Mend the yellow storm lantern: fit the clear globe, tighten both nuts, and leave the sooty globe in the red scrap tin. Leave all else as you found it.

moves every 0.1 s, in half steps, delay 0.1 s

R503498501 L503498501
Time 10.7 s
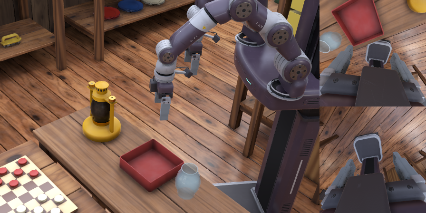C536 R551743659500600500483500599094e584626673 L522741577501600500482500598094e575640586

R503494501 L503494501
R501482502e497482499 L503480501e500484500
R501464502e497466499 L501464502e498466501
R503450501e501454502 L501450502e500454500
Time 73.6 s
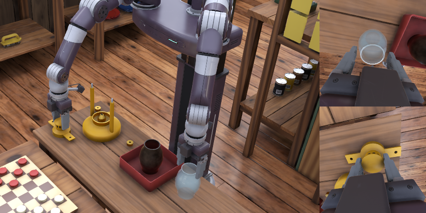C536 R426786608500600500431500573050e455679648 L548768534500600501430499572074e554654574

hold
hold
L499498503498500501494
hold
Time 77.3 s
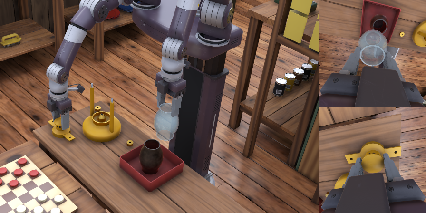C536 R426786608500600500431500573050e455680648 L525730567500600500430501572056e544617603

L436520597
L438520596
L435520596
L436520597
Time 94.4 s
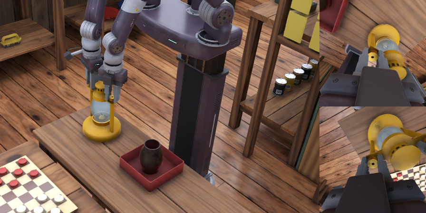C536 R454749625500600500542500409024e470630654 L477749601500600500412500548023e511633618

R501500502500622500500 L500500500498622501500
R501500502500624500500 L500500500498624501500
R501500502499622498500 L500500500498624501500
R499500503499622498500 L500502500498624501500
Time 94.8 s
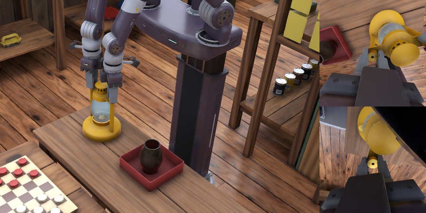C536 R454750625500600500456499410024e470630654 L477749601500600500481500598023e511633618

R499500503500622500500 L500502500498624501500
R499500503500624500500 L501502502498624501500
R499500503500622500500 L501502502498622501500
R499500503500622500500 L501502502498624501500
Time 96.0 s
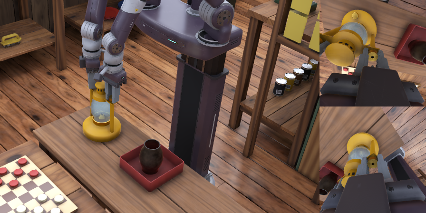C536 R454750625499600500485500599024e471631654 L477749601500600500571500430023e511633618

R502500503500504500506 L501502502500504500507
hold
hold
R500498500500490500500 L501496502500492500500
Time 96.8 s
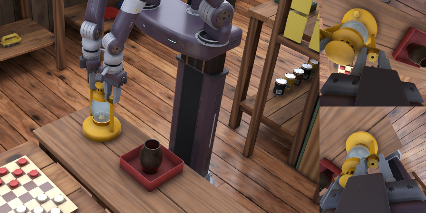C536 R454750625500600500460500592030e471631654 L477749601500600500586500449030e511633619

R501498502500376500500 L501498502500376500500
R503498501500378500500 L501498502500378500500
R503498501500376500500 L501498502500376500500
R501498502500378500500e495498493 L503500501500378500500e500502500
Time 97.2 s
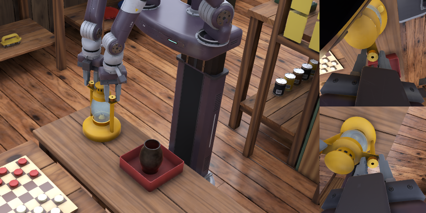C536 R454750625500600500403500526030e471631654 L477749601500600500593500536030e511633619

R501500502498376501500 L503500501500376500500
R501500502498376501500 L501498502500376500500
R502500503500376500500 L501500502500376500500
R501496502500378500500 L501498502500378500500
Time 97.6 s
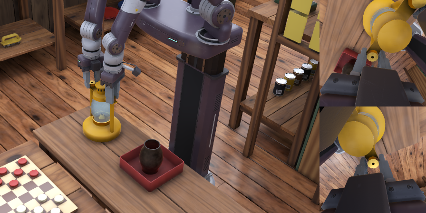C536 R454750625500600500420500441030e470630653 L477749601500600500529500596030e511633619

R501498502498376501500 L501498502501376502500
R501498502498378501500 L501498502501378502500
R503498501501380502500 L503498501500382500500
R503498501501390502500 L503498501500390500500
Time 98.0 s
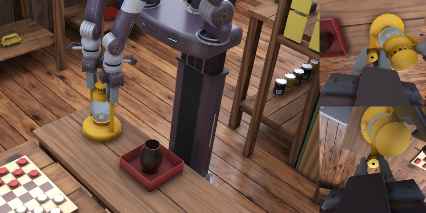C536 R454750625501600500495500400030e470630654 L477749601500600500444500583030e511633619

R501498502500430500500 L501498502500430500500
R501498502497474499469 L502498503500474500470
L502498503500496500500
hold
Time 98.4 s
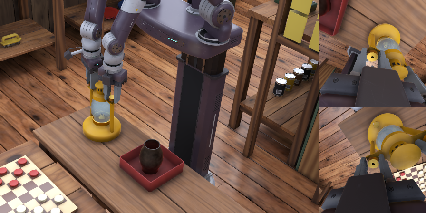C536 R455750625500600500547500412030e470630654 L477749601500600500410500544030e511633619

hold
hold
hold
R501498502500500500500
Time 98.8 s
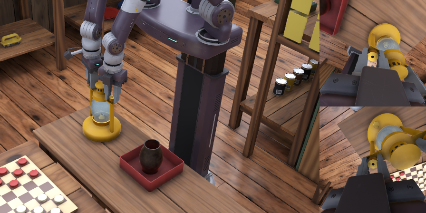C536 R455750625500600500546499411023e470630654 L477749601500600500410500544025e511633619

hold
R501498502500508500500 L501498502500508500500
R501498502500550500500 L501498502500550500500
R501498502500596500500 L501500502500596500500
R501498502500618500500 L501500502500618500500
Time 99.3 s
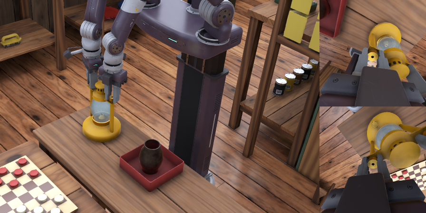C536 R455750625500600500533499406023e470630654 L477749601500600500418500557025e511633619

R501498502502622499500 L501500502498622501500
R499498503502624499500 L501500502498624501500
R499498503500624500500 L501500502500624500500
R501498504500622500500 L501500502500622500500
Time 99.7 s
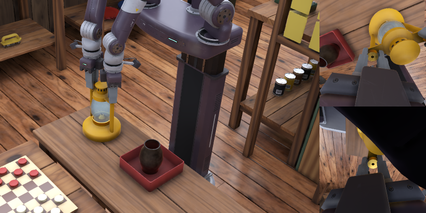C536 R455750625500600500448500414023e470630654 L477749601500600500491500600025e511633619

R501498504500622500500 L501500502498622501500
R502498503500622500500 L501500502497622499500
R502498503500624500500 L501500502497624499500
R502498503499624498500 L501500502498624501500
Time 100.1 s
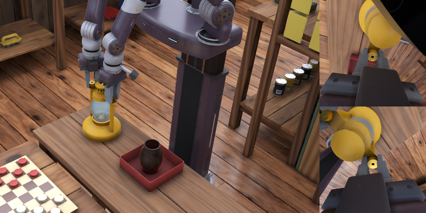C536 R454750625499600500401499486023e471630654 L477749601500600500571500570025e511633619

R502498503499622498500 L501500502498622501500
R502498503500624500500 L502500503498622501500
R502500503500624500500 L502500503500624500500
R503500501499620498500 L502500503500620500500
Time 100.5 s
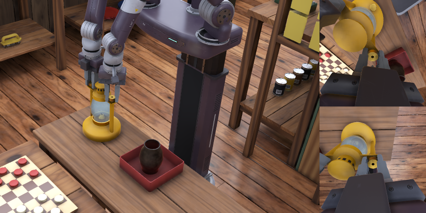C536 R454750625499600500428499569023e471630654 L477749601500600500599500487025e511633619

R503500501499608498500 L504500502500610500500
R503498501499568498500 L504500502500568500500
R503498501500526500510 L504500502500526500510
R503498501500506500507 L504500502500504500506
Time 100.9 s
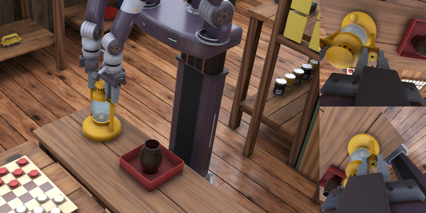C536 R454750625500600500492500600023e471631654 L477749601500600500566500424025e511633618

L501498502
hold
R501500502500490500500 L500498500500492500500
R501498502500450500500 L501498502500450500500
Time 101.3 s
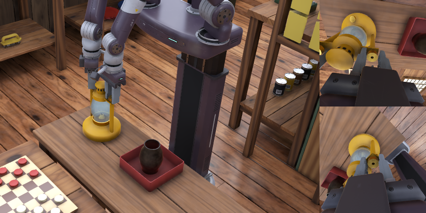C536 R455750625500600500494500600030e471631654 L477749601500600500564500423031e511634619

R501498502500404500500 L501498502500404500500
R501498502500382500500 L501498502500382500500
R501498502500378500500 L503498501500378500500
R501498502500376500500 L503498501500376500500
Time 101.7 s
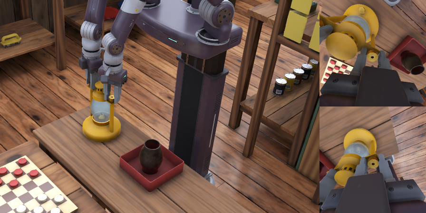C536 R454750625500600500441500581030e471631654 L477749601500600501595500470031e511634618

R501498502500376500500 L501498502500378500500
R503498501500376500500 L501498502500378500500
R503498501500376500500 L501498502500376500500
R501498502500378500500 L501498502500376500500
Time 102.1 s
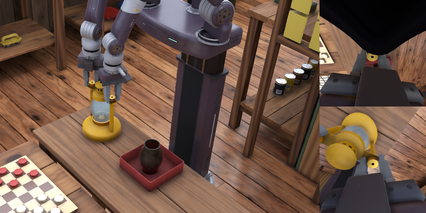C536 R454750625500600500400500504030e471631654 L477749601500600500583500555031e511633618

R501498502498378501500 L501498502500376500500
R501498502498376501500 L501498502500376500500
R501498502500376500500 L501498502500376500500
R501498502500378500500 L501498502500378500500
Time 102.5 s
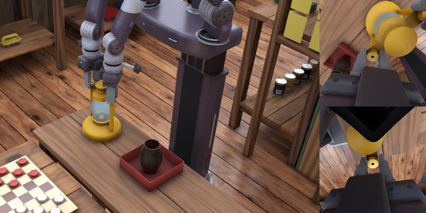C536 R454750625500600500435500424030e471631654 L477749601500600500508500600031e511633619

R501500502500378500500 L501498502501378502500
R501500502498380501500 L503498501501380502500
R503498501498390501500 L503500501500390500500
R503498501498430501500 L501498502500430500500
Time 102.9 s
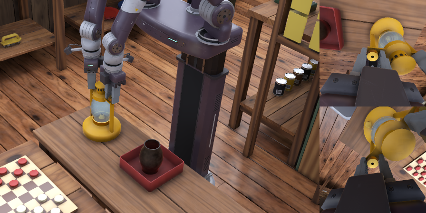C536 R454750625501600500517500401030e470631654 L477749601500600500428500569031e511633619

R501498502500474500500 L501498502
hold
L501500502500500500500
hold
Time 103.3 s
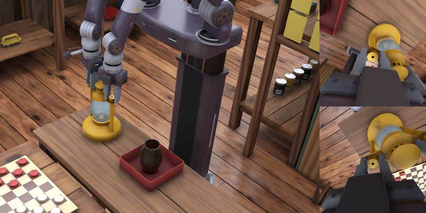C536 R454750625501600500546500411030e470631655 L477749601500600500410500544031e511633619

L501498502
R501498502500500500470 L501498502500500500469
hold
hold
hold
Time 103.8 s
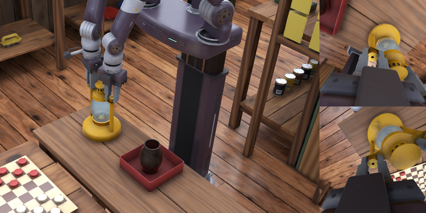C536 R454750625501600500546500411025e470631655 L477749601500600500410500544023e511633619

R503498501500508500500 L503498501500510500500
R503498501500550500500 L503498501500550500500
R503498501500594500500 L503498501500596500500
R503498501500618500500 L503498501500618500500
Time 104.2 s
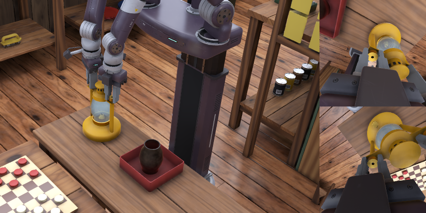C536 R454750625501600500533500406024e470631655 L477749601500600500417500556023e511633619

R503498501500624500500 L503498501500622500500
R503498501502624499500 L503498501498624501500
R503498501502622499500 L503498501498624501500
R503498501502624499500 L503498501499624498500
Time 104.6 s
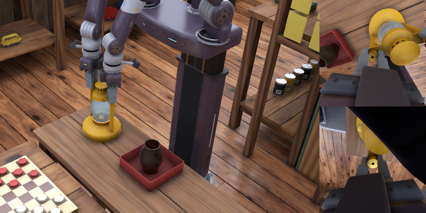C536 R454750625500600500449500414024e471631655 L477749601500600500490500600023e511633618

R503498501502624499500 L503498501499622498500
R503498501502622499500 L503498501498622501500
R503498501500624500500 L503498501498624501500
R503498501500624500500 L503498501498624501500
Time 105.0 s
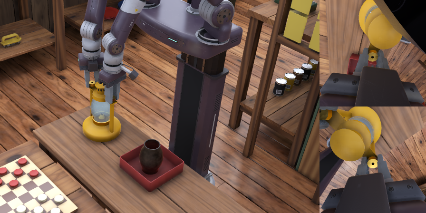C536 R454750625500600500401500486024e471631655 L477749601500600500572500570023e511633618

R503498501499624498500 L503498501498624501500
R501498502499622498500 L501498502498622501500
R501498502500622500500 L501498502498622501500
R501498502500620500500 L501498502498620501500
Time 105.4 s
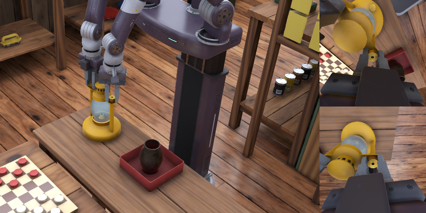C536 R454750625500600500428500569024e471631655 L477749601500600501599500487023e511633618

R501498502499610498500 L501498502498608501500
R501498502499568498500 L501498502498568501500
R501498502500526500510 L501498502498526501510
R501498502500504500506 L501498502500504500507
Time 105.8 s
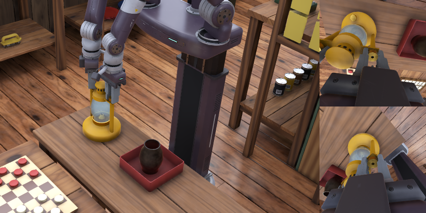C536 R454750625500600500492500600024e471631655 L477749601500600500566500424023e511633619

hold
hold
hold
hold
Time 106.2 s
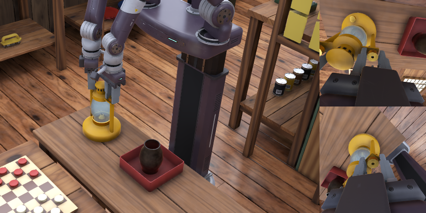C536 R454750625500600500494500600034e471631655 L477749601500600500564500423030e511634618

hold
hold
R501498502500492500500 L503498501500492500500
R501498502500450500500 L503498501500450500500
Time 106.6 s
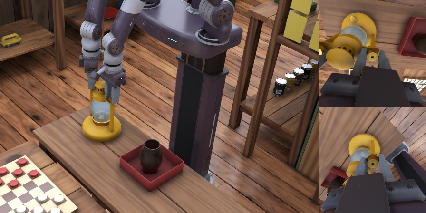C536 R454750625500600500494500600030e471631655 L477749601500600500564500423030e511634619

R501496502500406500500 L501496502500406500500
R503496501500382500500 L501496502500382500500
R503498501500378500500 L501498502500378500500
R501498502498376501500 L501500502500376500500
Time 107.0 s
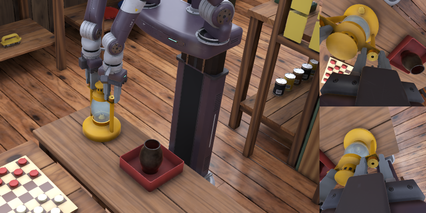C536 R454750625500600500441500581030e471631655 L477749601500600500595500470030e511633618

R501498502498378501500 L501498502500378500500
R501498502500376500500 L501498502500378500500
R501498502500378500500 L501498502500378500500
R501498502500378500500 L501498502500376500500
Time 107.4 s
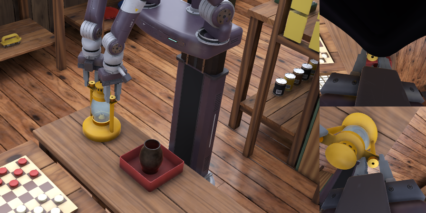C536 R454749625500600500400500504030e471631655 L477749601500600500583500556030e511633618

R501498502498378501500 L501498502500376500500
R501498502498376501500 L503498501500378500500
R501498502500376500500 L503498501500378500500
R501498502501376502500 L501498502500376500500
